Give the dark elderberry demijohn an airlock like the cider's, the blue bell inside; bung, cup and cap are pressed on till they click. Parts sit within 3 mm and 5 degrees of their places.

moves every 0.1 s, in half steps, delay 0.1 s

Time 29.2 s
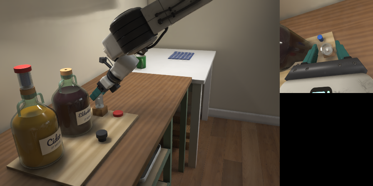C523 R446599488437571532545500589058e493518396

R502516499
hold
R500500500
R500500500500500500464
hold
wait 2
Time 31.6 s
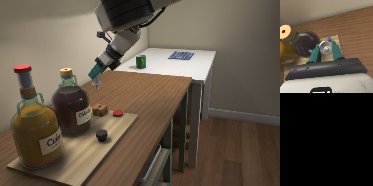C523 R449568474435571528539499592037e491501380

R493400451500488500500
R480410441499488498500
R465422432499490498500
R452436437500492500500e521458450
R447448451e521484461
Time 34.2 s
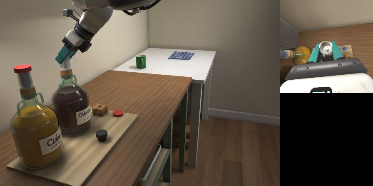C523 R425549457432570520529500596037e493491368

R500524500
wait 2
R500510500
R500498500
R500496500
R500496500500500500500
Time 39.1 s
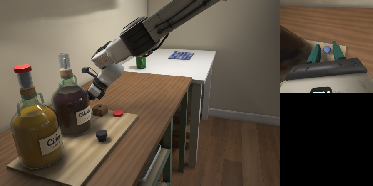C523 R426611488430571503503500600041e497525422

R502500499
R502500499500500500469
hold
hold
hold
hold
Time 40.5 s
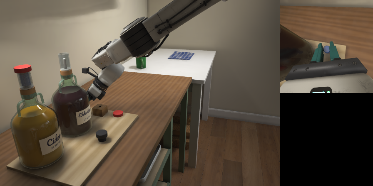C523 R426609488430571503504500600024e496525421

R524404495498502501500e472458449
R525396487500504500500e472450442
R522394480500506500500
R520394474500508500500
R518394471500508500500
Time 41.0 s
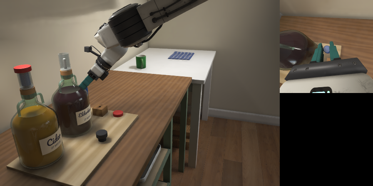C523 R432584486430571505507500600024e490514406

R515394468500508500500
R513396462497508499500
R513398458497508499500
R509400455500508500500
R508402451500508500500
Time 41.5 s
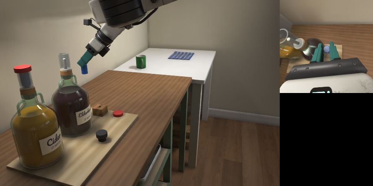C523 R437557477430571510515500599024e487499390

R505404448500508500500
R502412447
R496424450500504500500
R493442462
R492462475
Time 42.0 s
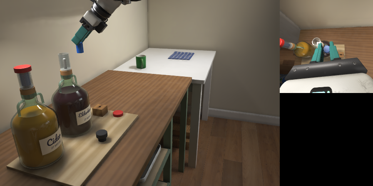C523 R438533463431571514521500598024e490485373

R493482488
hold
hold
hold
R480498493
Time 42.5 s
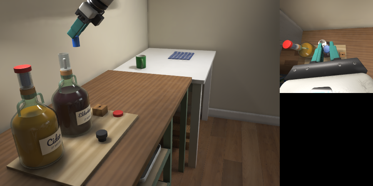C523 R436528460431571515521500598024e491482370

R458500487
R448504485
R451510486
R468516490
R485520495
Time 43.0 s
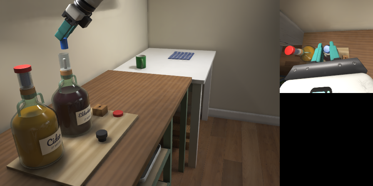C523 R425529457431571515521500598024e492483369

R497520499
R500518500
R500522500
R500528500
R501530502
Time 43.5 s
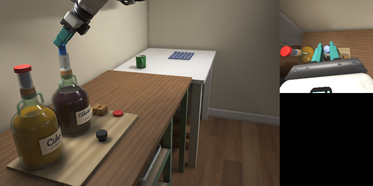C523 R424535456431571515521500598024e492486369

R502528499
R502518499
hold
hold
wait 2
R500498500
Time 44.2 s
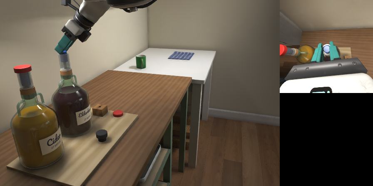C523 R425540456431571515521500598024e492490370

hold
R500498500
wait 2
R501498502499498498516
hold
R500498500500500500500
hold
R502500499
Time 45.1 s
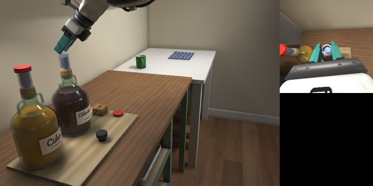C523 R424540456431571514520500598037e492489370

hold
R513496499500500500526
R532488498
R556492500500502500500e506492484
R577508507500506500500e508500484
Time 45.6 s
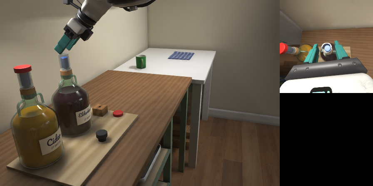C523 R429539456431571514521500598062e493489368

R582530516500510500500
R579552524500512500500
R567570531500512500500
R556578535500514500500
R548584537500514500500
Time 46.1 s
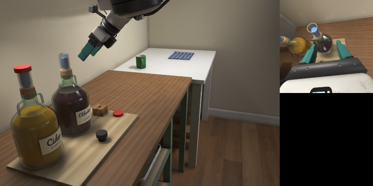C523 R448549461432571520529500596066e495495367

R541588537500516500500
R537590537500516500500
R536590535500516500500
R538590534500514500500
R539590531502514499500
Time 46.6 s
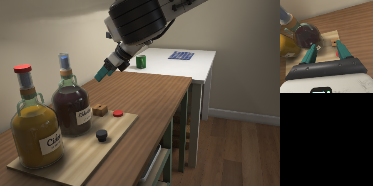C523 R459573471436571530542500591066e496509373

R540588529502512499500e520556522
R542586528500512500500e523558523
R540584524
R530578520500504500500
R515564515
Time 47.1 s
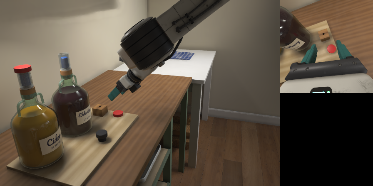C523 R469597479440571537552500586066e501524380

R502546510500502500500
R495528504
hold
hold
R500498500
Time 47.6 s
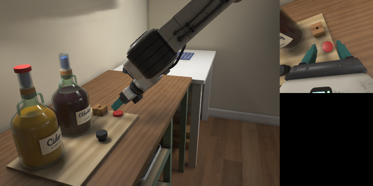C523 R470608482440571537553500585066e504529384

hold
R495504504
R483516511
R479526513
R486532508
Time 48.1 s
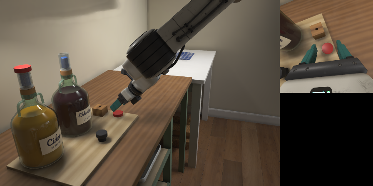C523 R468610483440571537553500585066e503530386

R493532505
R499528503
R500518500
hold
hold
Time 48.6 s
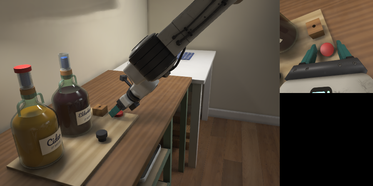C523 R467617484440571537553500585066e504533390

R502500499500500500465
hold
hold
hold
hold
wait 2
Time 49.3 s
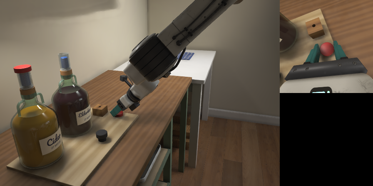C523 R467617484440571537553500585046e504533390

hold
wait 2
R497474497
R494446490
R486420476500498500500e481458460
R477406466500496500500e480448452
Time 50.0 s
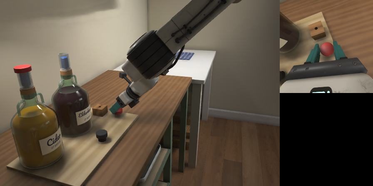C523 R466612483440571537553500585045e503530387

R472398464500496500500e478438453
R470398465500494500500
R467398466500492500500
R465398467500492500500
R465398469500492500500
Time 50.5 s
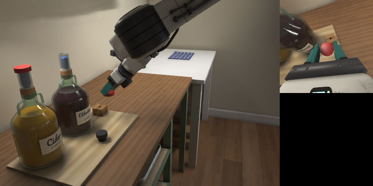C523 R459585474438571534548500587045e497514375

R468398470500490500500
R469396472500490500500e492438475
R468396470500492500500
R465398469500492500500
R464400471500494500500
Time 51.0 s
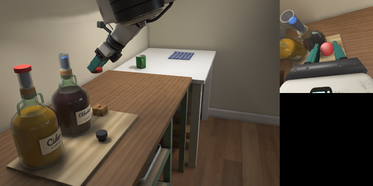C523 R450558465436571529541500591045e495495367

R457410475500494500500
R452424479
R458448487
R468468491e503496497
R483484496e503512497
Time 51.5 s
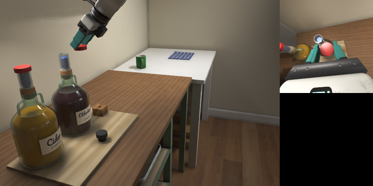C523 R439536459435571527538500593045e494480363

Re502510499
hold
hold
hold
hold
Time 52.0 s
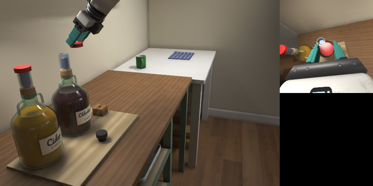C523 R437534458434571527537500593045e495481363

R477500497
R452500494
R443506493
R449512493
R468518496
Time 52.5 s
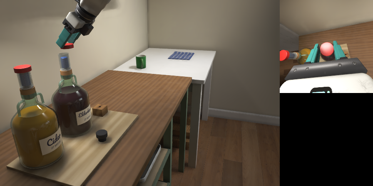C523 R428535457435571526537500593045e494481364

R488520498
R498520501
R500518500
hold
hold
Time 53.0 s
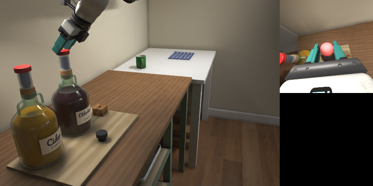C523 R425540457435571527538500593045e494485365

hold
R500506500
R500514500
R500516500
R502518499
hold
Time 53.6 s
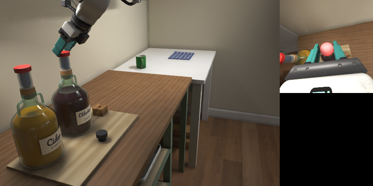C523 R425541457434570527538500593045e494486365

hold
hold
R500506500
R500498500
R500496500
hold
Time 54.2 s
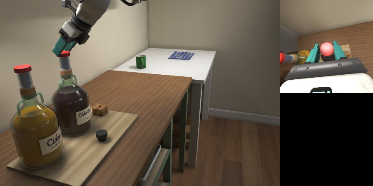C523 R425542457434571527538500593045e494486365

hold
R500496500500500500516
hold
hold
hold
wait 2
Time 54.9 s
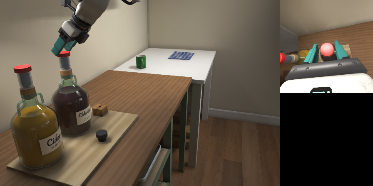C523 R425541457434571527538500593059e494485365

R507494497500500500533
R520480492
R539470484
R558464478e524502460
R570462471e531512455
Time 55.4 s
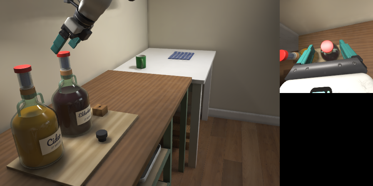C523 R429538455434571527538500593088e496483362

R574464469e534524458
R571468473e533528465
R563472474e529512466
R550478479e521496476
R535484485
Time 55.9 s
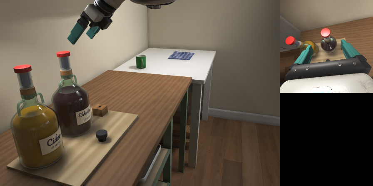C523 R448528448434571527538500593094e504488351

R520492492
hold
hold
hold
hold
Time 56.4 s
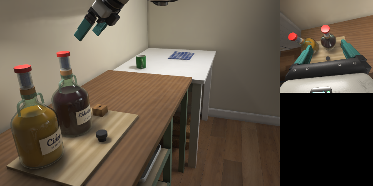C523 R453526445434571527537500593094e506487348

hold
hold
hold
hold
hold
